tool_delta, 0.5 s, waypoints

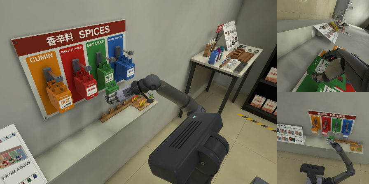R -93 476 611, -61 55 57, -68 0 -73, 54, tips 12 7 104, 18 73 105, 3 73 106, -10 73 102. Base. Camera 1522, 3 58 81, 100 -4 0

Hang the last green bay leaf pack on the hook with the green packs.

R439465485500500500485t499509500i500496500m500497500r500498500 B500500500
